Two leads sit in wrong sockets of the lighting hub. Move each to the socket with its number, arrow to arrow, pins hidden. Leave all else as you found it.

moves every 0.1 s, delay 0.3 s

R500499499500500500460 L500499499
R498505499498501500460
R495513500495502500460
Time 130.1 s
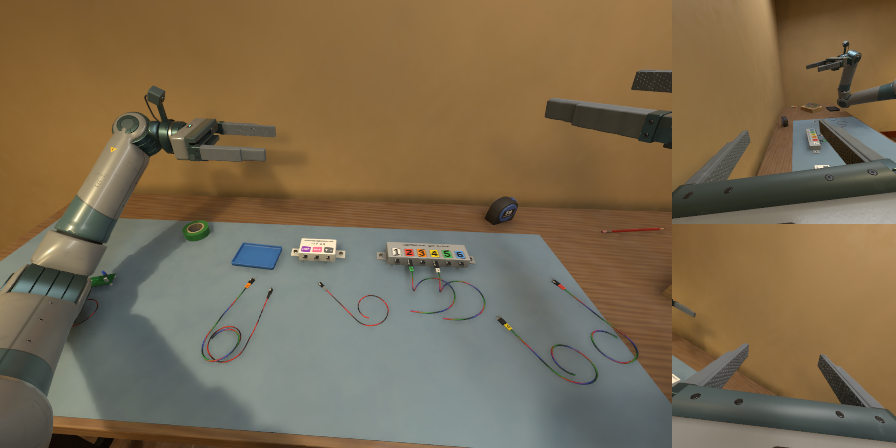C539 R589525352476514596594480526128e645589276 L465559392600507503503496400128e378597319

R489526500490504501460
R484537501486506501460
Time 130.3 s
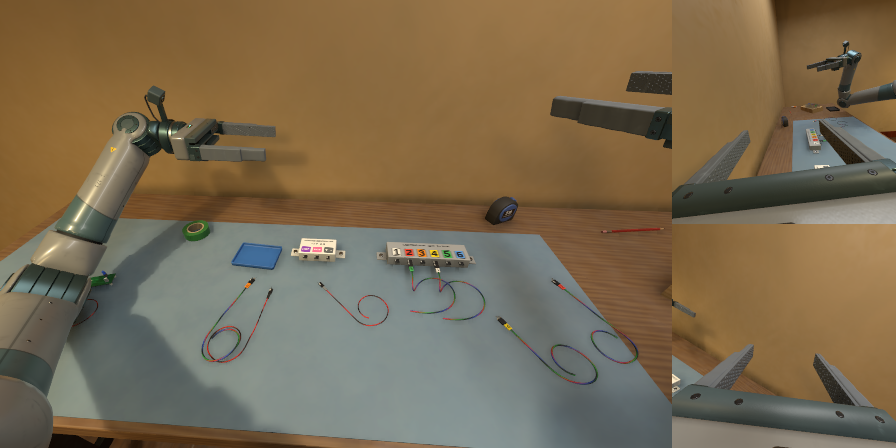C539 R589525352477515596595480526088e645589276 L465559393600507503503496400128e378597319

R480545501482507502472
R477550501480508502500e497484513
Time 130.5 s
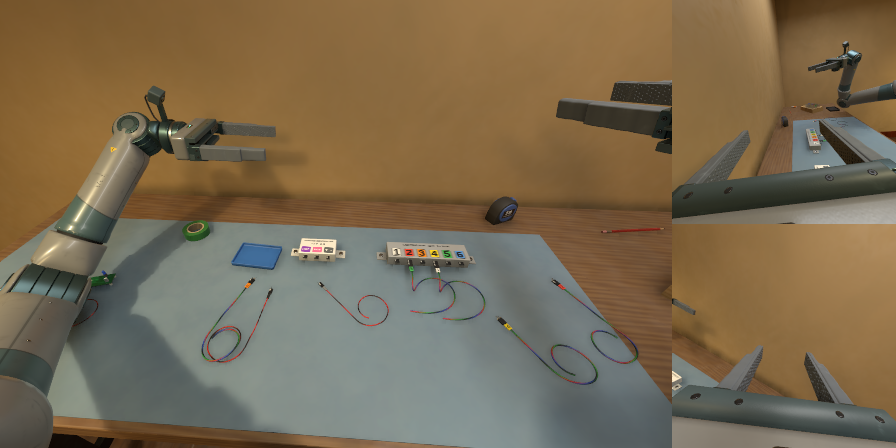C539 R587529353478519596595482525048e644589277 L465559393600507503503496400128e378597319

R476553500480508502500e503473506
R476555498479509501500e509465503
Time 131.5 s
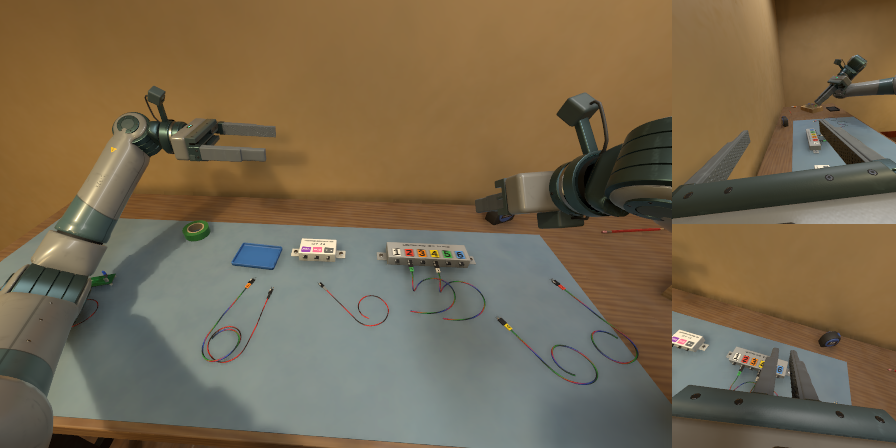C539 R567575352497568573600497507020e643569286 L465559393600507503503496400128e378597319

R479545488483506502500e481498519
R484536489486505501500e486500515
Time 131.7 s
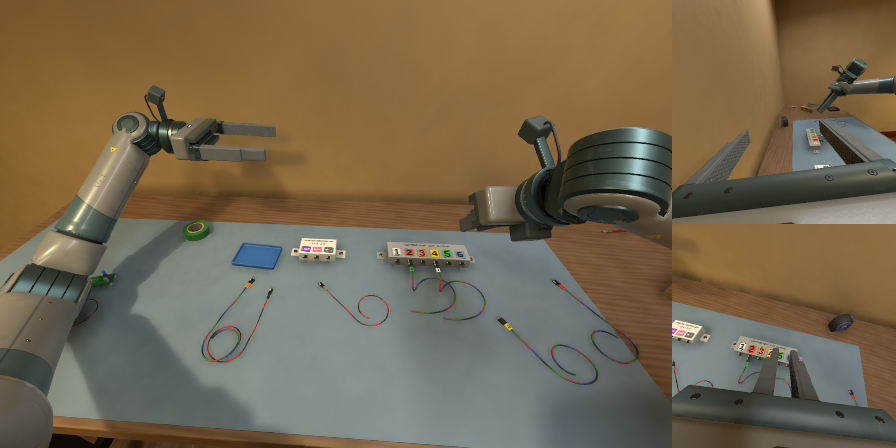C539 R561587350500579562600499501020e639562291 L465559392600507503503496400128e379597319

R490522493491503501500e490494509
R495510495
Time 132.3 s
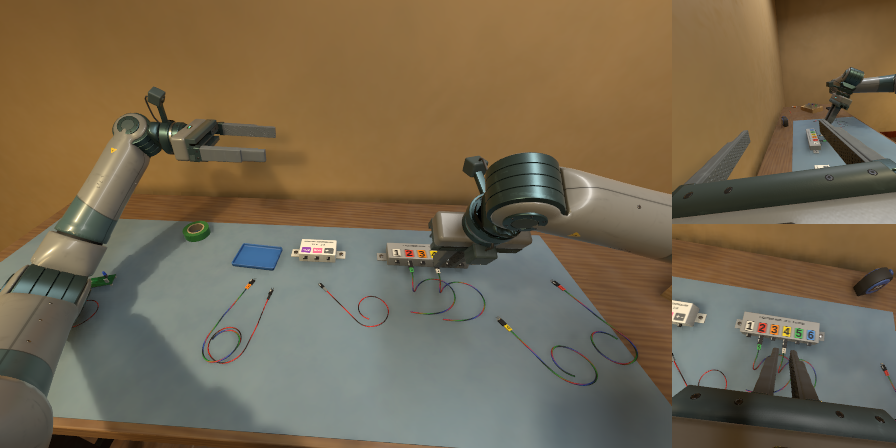C539 R554602346503589545600500494020e633560297 L465560392600507503503496400128e379597319

hold
hold
R501498498
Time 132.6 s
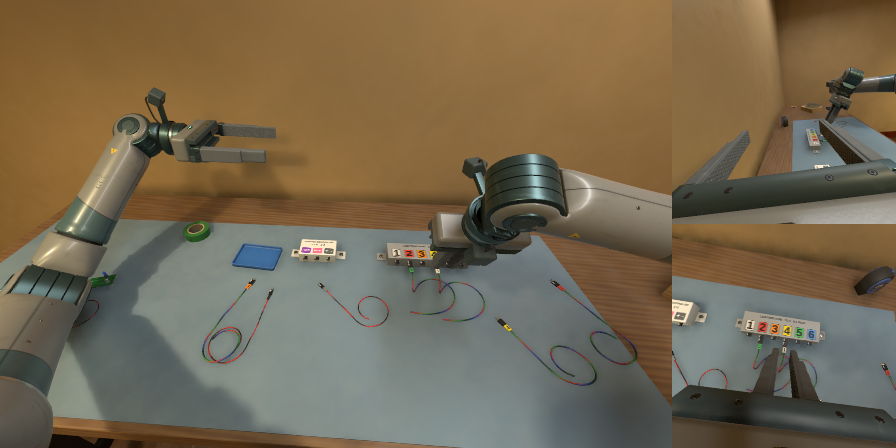C539 R554603346503589545600500495020e633560297 L465560392600507503503496400128e378597319

hold
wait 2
R501506501501501500500
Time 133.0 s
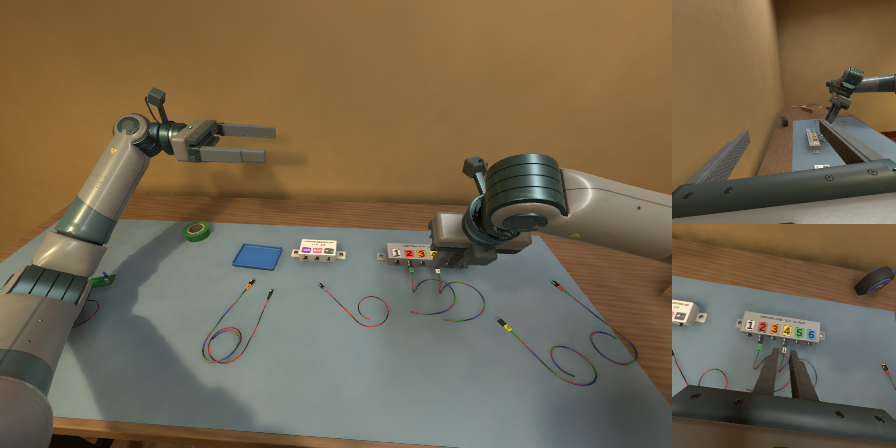C539 R554602346503589545600500495020e633560297 L465560392600507503503496400128e379597319

R502513503503501500500
R502519504504501500500
R502520505504500500500
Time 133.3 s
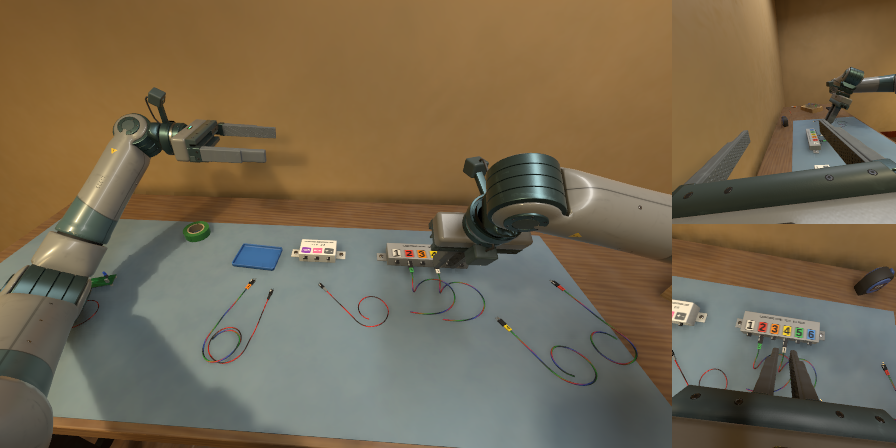C539 R554602346503589545600500494020e633560297 L465560392600507503503496400128e379597319

R502520503503500500500
R501517501
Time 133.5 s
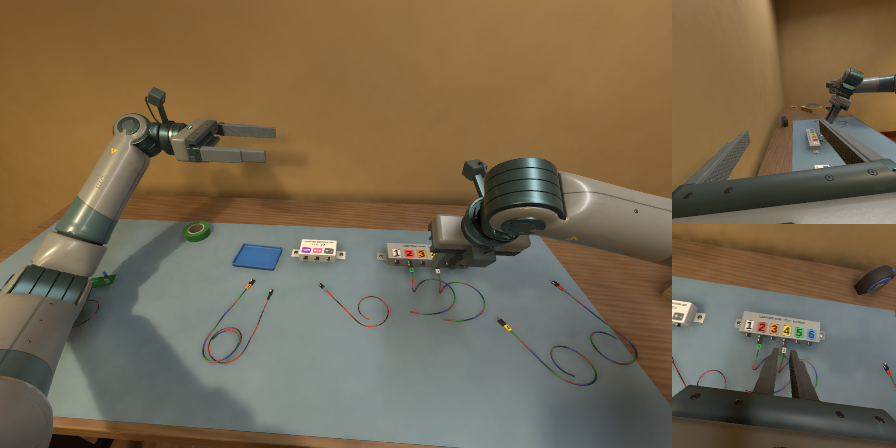C539 R554605347503588547600500494020e634563297 L465560392600507503503496400128e379597319

R500515500
R500512499
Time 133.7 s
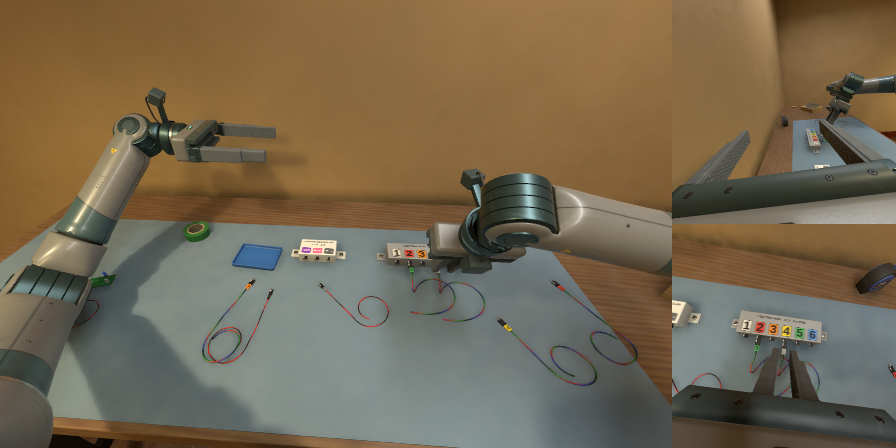C539 R555609348503587549600500494020e634566296 L465560392600507503503496400128e378597319

R501509499
hold
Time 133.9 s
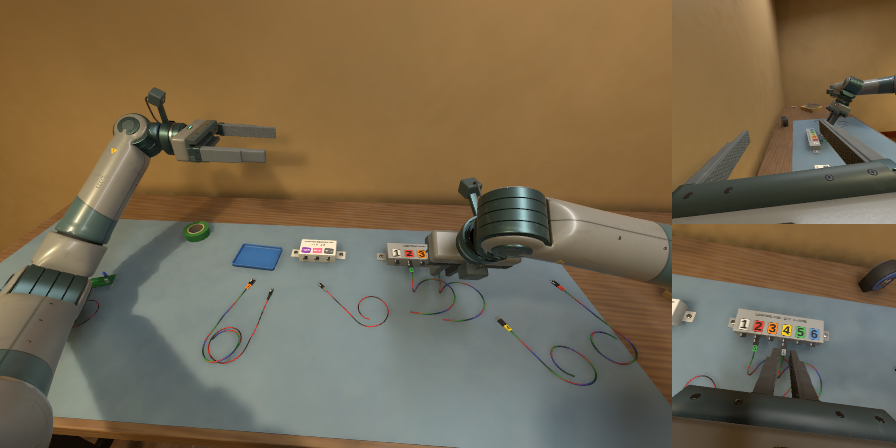C539 R555612348503587550600500494020e634568296 L465560392600507503503496400128e378597319

R501500499
hold
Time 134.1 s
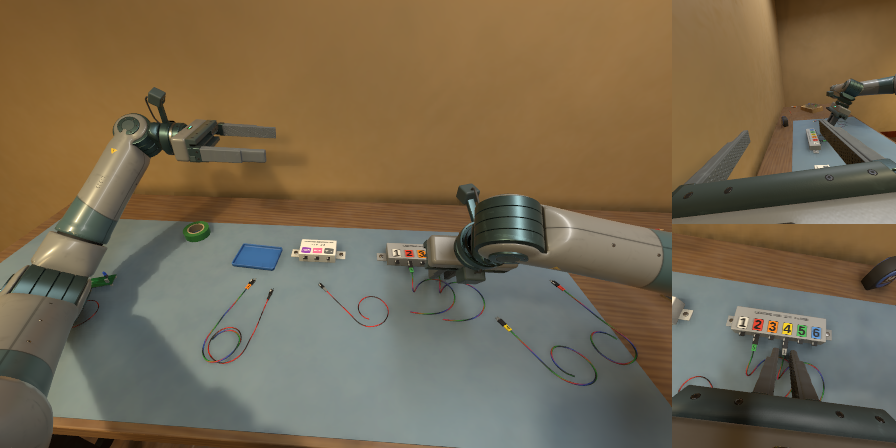C539 R555614348503587550600500494020e634569295 L465560392600507503503496400128e378597319

hold
R500499499500500500480
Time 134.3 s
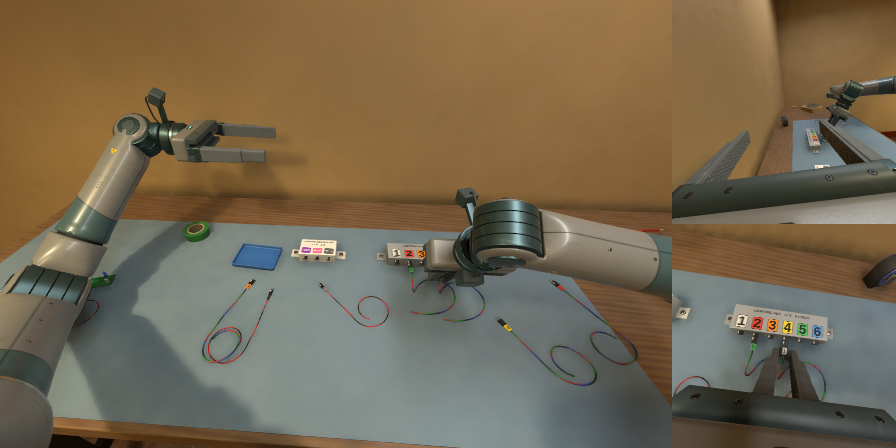C539 R555615348503587550600500494020e634570295 L465560392600507503503496400128e378597319

hold
hold
hold
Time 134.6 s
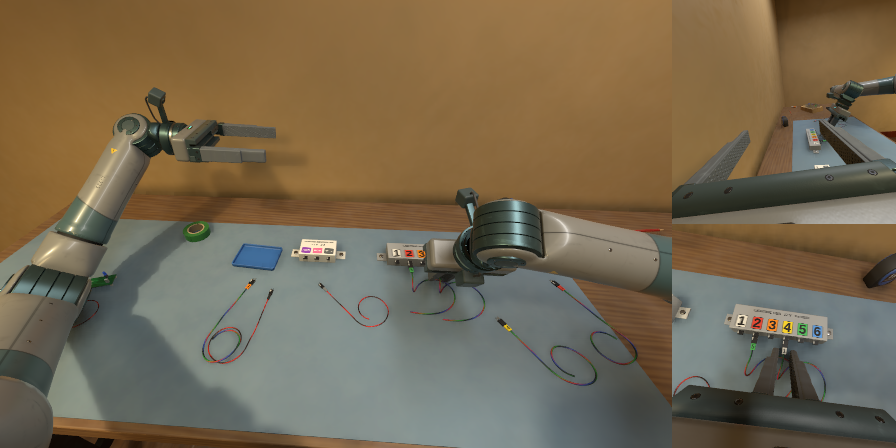C539 R555615348503587550600500494019e634570295 L465560392600507503503496400128e379597319

R500499499
hold
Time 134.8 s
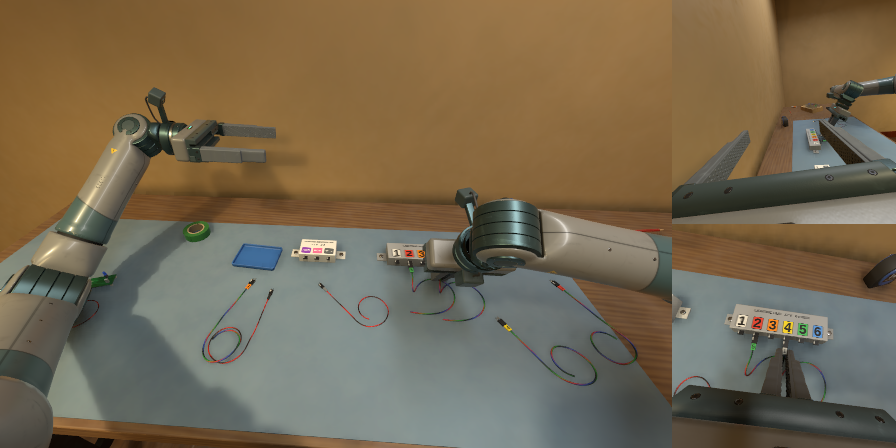C539 R555615348503587550600500493007e634570295 L465560392600507503503496400128e378597319

hold
R500499497
R500499494
R500499491
R500499489
R499496487
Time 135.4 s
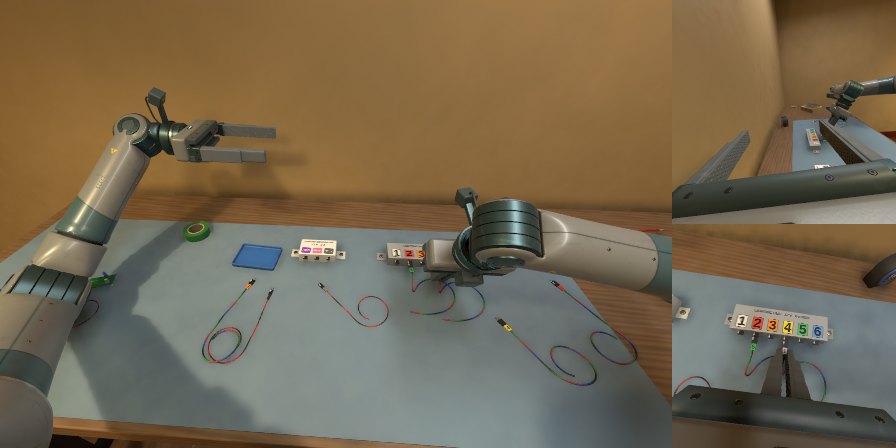C539 R555615348503587550600500493007e634570295 L465560392600507503503496400128e378597319

R498493489
R494488493
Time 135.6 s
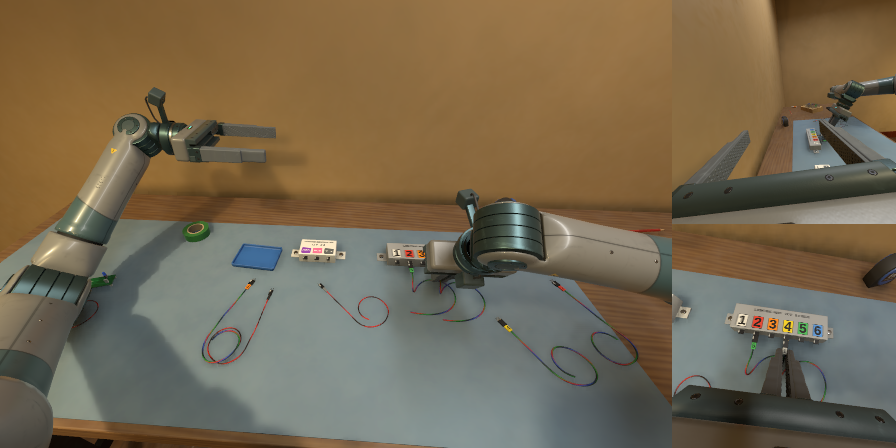C539 R554615347503586550600500493007e634570295 L465560392600507503503496400128e378597318

R488485497
R477487499e478489521
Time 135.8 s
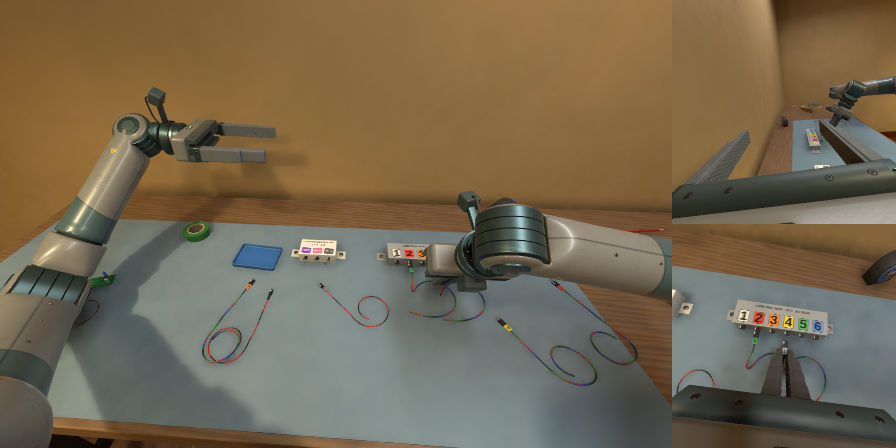C539 R554614345503587550600500494007e634570295 L465560392600507503503496400128e378597319

R467492500e470491527
R460497501e464484530
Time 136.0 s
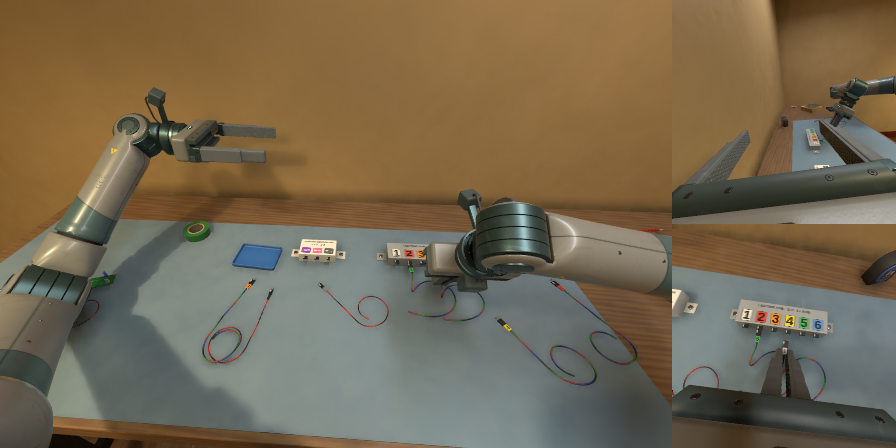C539 R552612344503587550600500494007e632568297 L465560392600507503503496400128e378597319

R460500502e466485527
R468504502e472491520
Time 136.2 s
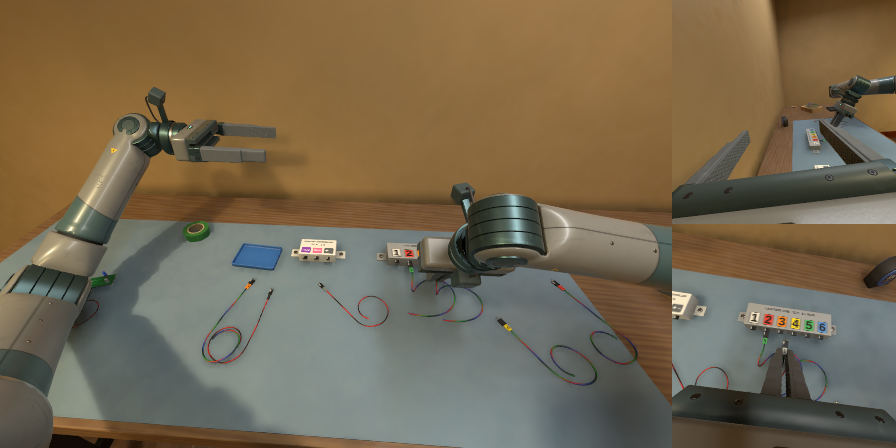C539 R549610344503587550600500494007e631567299 L465559392600507503503496400128e378597319

R478509501e480502513
R488512501
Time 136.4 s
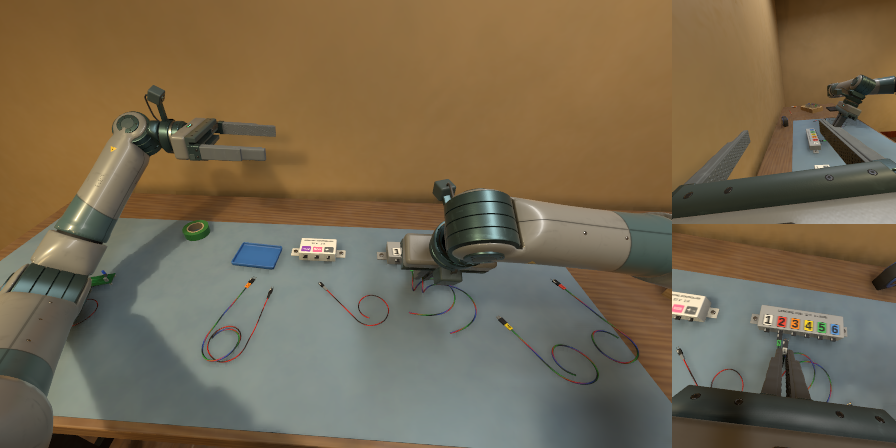C539 R540610344504587550600500493007e621562307 L465559392600507503503496400128e379597319

R494511502
R498507504
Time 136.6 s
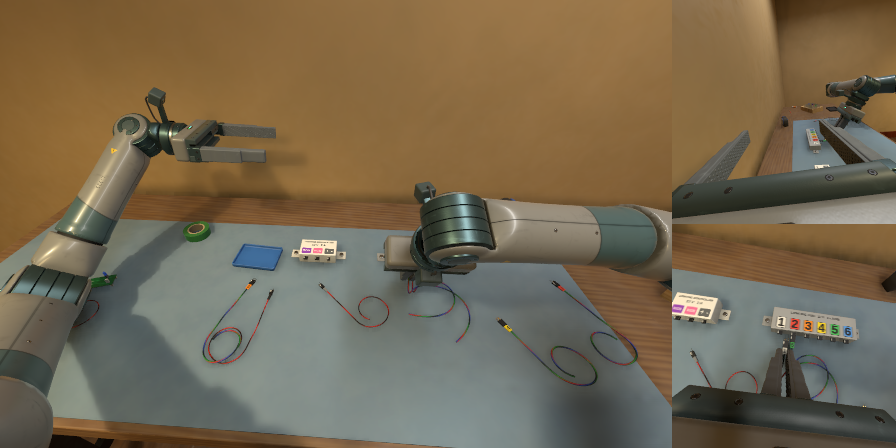C539 R536611345504587550600500493007e619562309 L465560392600507503503496400128e379597319

R500504505
hold
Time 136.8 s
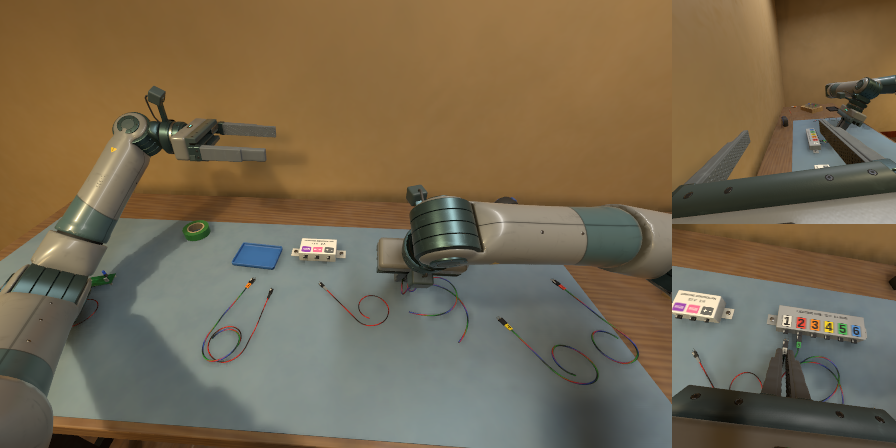C539 R534613345503587550600500493007e616563310 L465559392600507503503496400128e379596319

hold
hold
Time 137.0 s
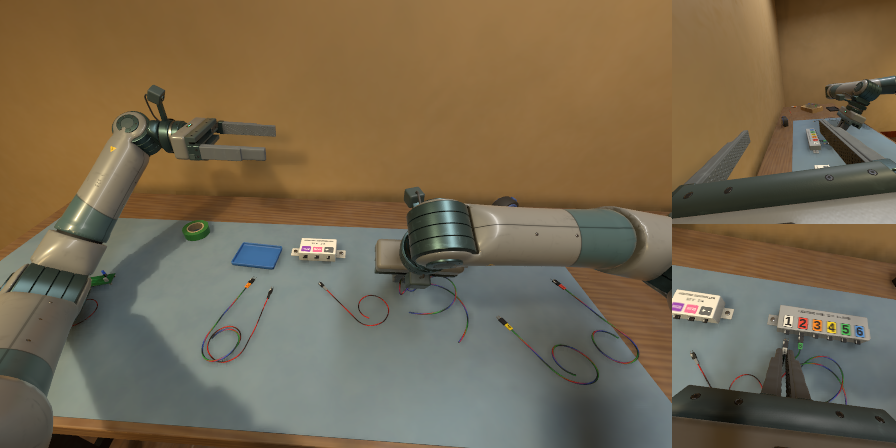C539 R533614346503587550600500493007e615564310 L465559392600507503503496400128e379596319

hold
hold
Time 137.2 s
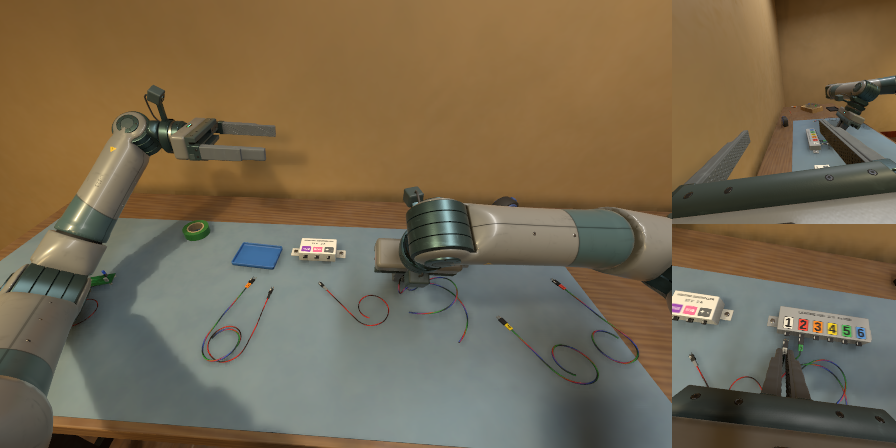C539 R533614347503587550600500493007e615564310 L465559392600507503503496400128e379596319

hold
R501499500
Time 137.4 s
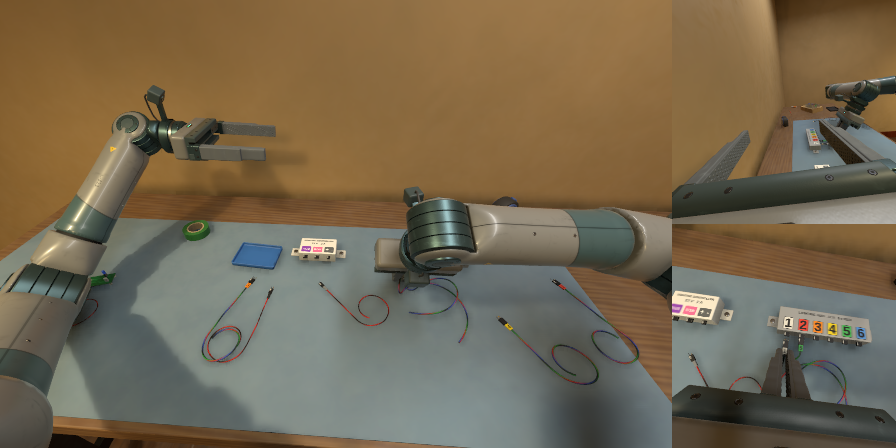C539 R533614347503587550600500493007e615564310 L465559392600507503503496400128e379596319

R501500501
R501500502
R501500502
R501499503
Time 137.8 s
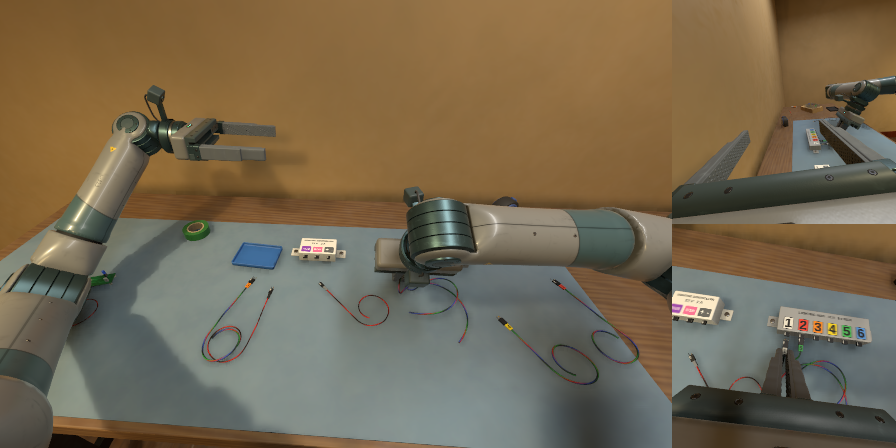C539 R534614347503587550600500494007e616564310 L465559392600507503503496400128e379597319

R501499503
R501499504
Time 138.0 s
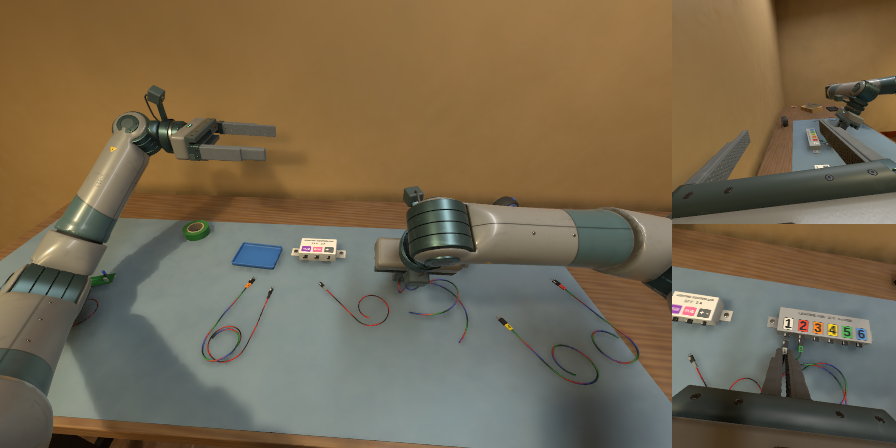C539 R534614348503587549600500494007e616564310 L465559392600507503503496400128e379597319

R502499505
R501499507 L501499499
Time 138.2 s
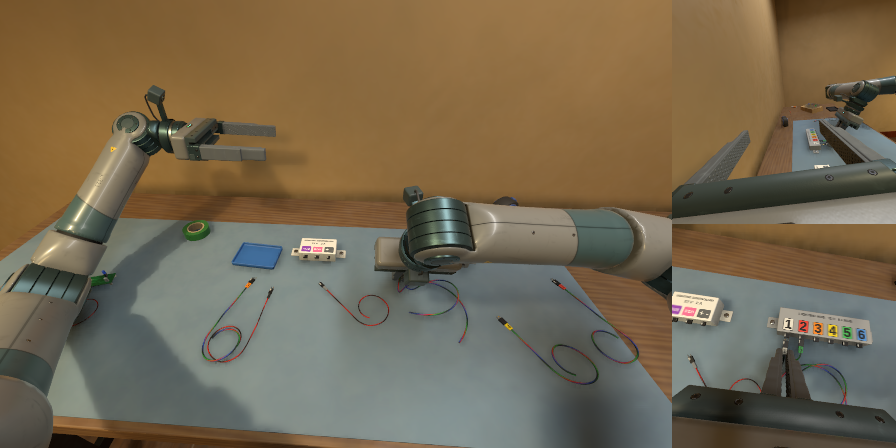C539 R534614348503587549600500494007e616564310 L465559392600507503503496400128e379597319

R502499508
R502499508
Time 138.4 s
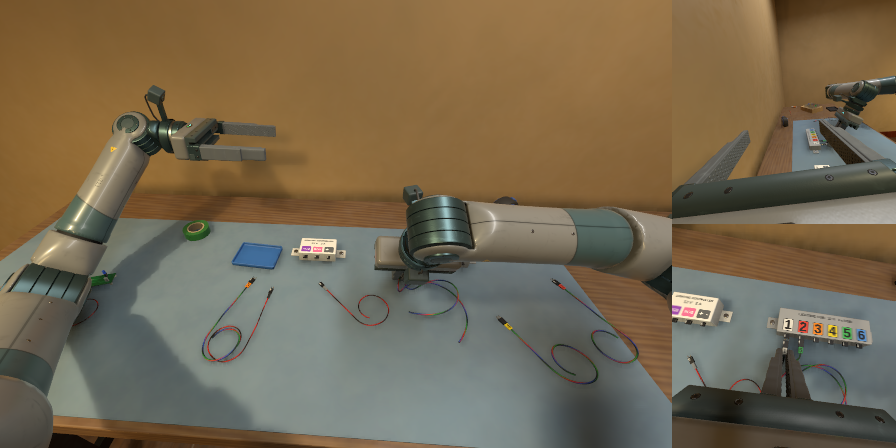C539 R534614349503587549600500494007e616564311 L465559393600507503503496400128e379597320

R502499508
hold
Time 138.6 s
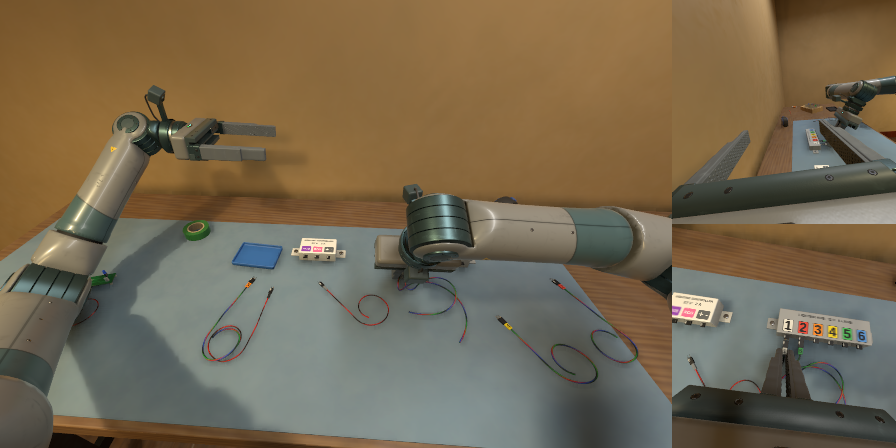C539 R534614349503587549600500494007e616564311 L465559393600507503503496400128e379597320

hold
R501499503
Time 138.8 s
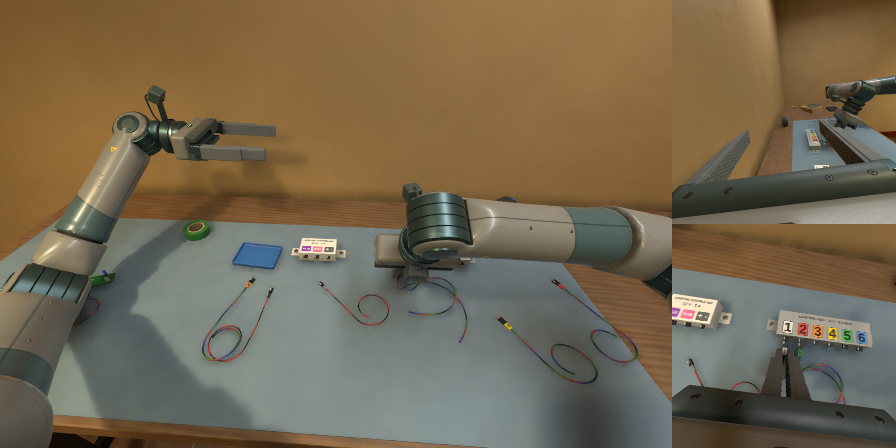C539 R534614350503587548600500494007e616564311 L465559393600507503503496400128e379597320

R501499501
R501499499
R501499498
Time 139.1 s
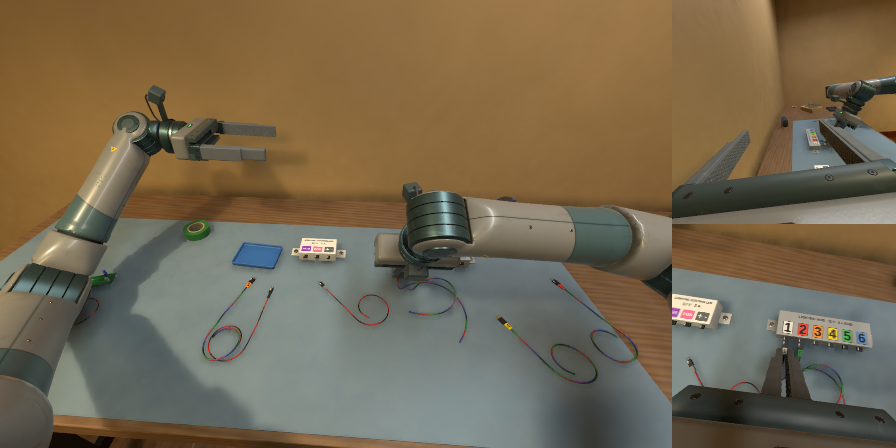C539 R534614350503588548600500494007e616564311 L465559393600507503503496400128e379597320

hold
R501499499
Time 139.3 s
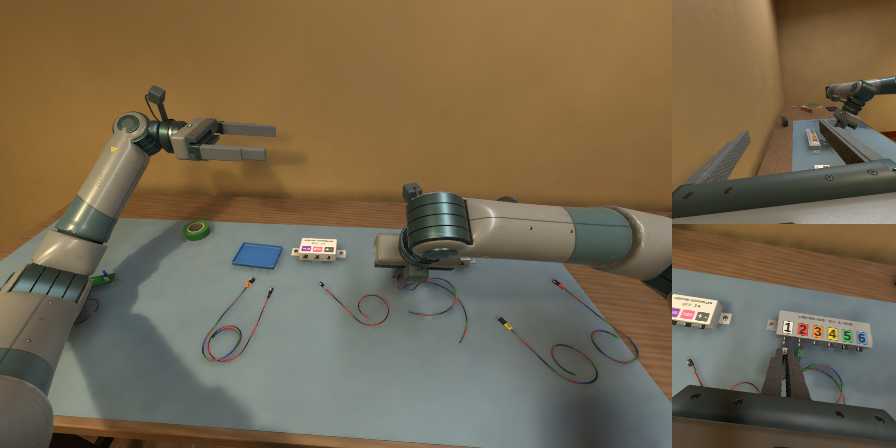C539 R534614350503587549600500494007e616564310 L465559393600507503503496400128e379597319

hold
hold
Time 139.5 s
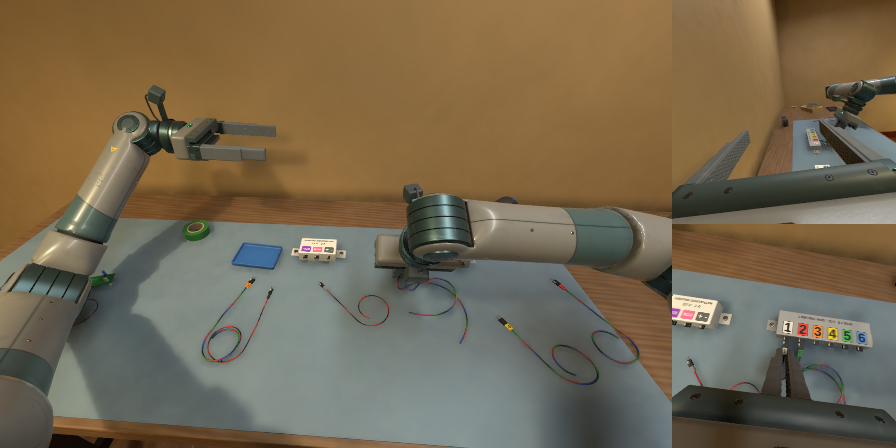C539 R534614349503587549600500494007e616564310 L465559392600507503503496400128e379596319

hold
R501499499500500500511
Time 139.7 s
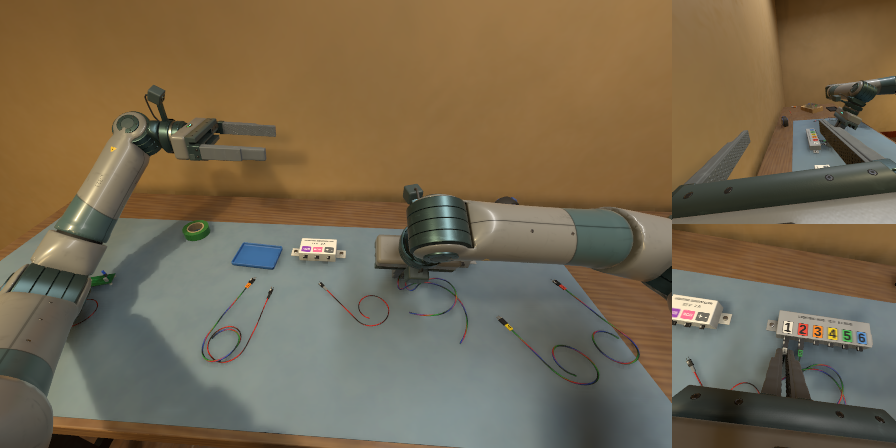C539 R534614349503587549600500494007e616564310 L465559392600507503503496400128e379597319

hold
hold
hold
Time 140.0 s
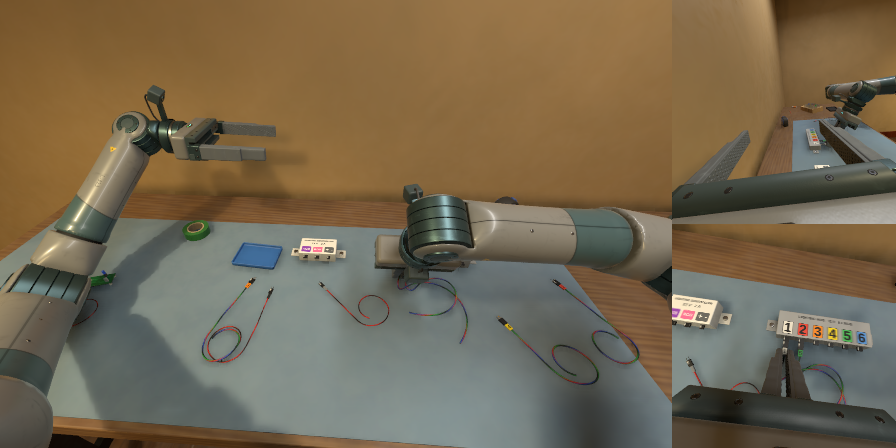C539 R534614349503587550600500494007e616564310 L465559392600507503503496400128e379597319

hold
hold
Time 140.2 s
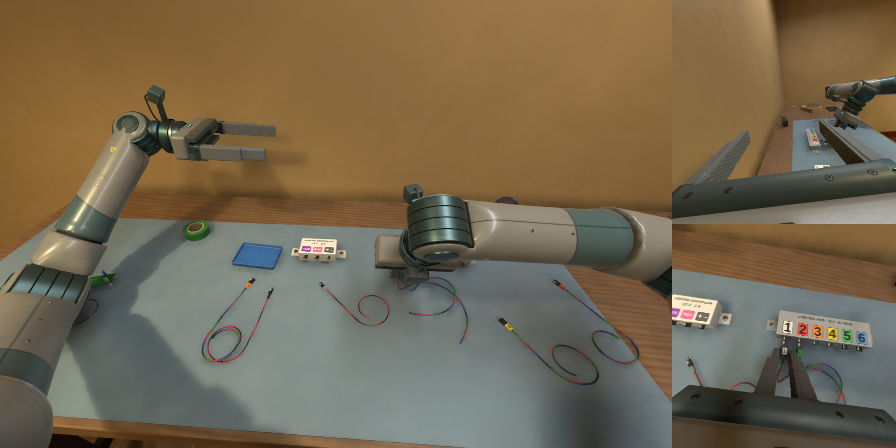C539 R534614349503587549600500494018e616564310 L465559392600507503503496400128e379597319

R500497499
R500493499
R501488499
R506485498
R511485498
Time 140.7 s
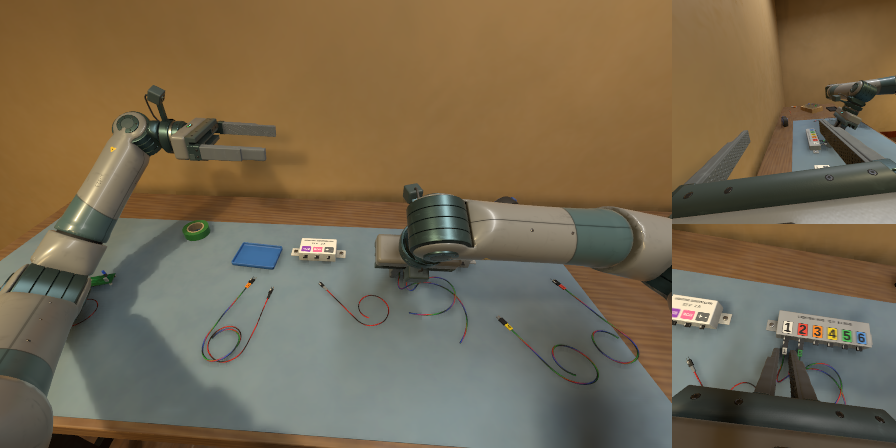C539 R534613349503587549600500494018e616564310 L465559392600507503503496400128e379597319

R516491498501500500500
R519499498
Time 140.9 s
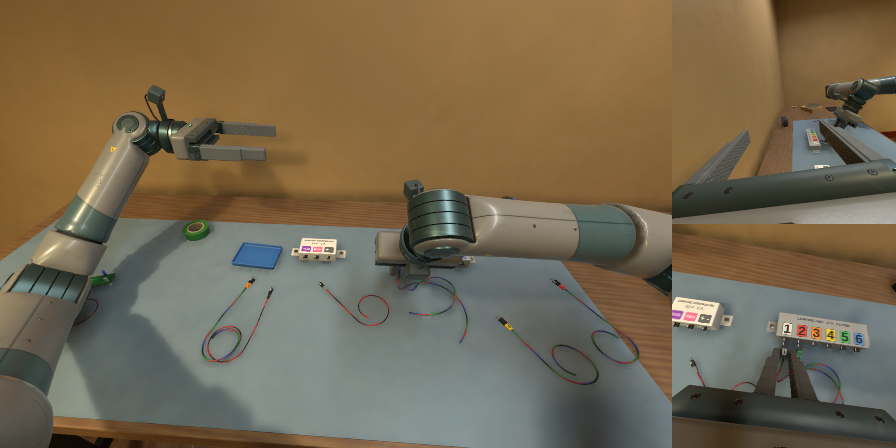C539 R534612349503587549600500494018e616563310 L465559392600507503503496400128e379597319

R516507498
R510512499
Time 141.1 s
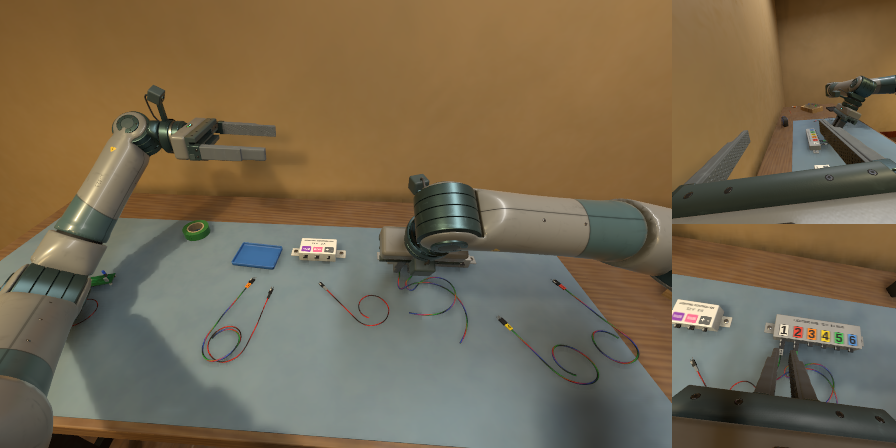C539 R537609349503587550600500494018e618561309 L465559392600507503503496400128e379597319

R504512499
R501510499
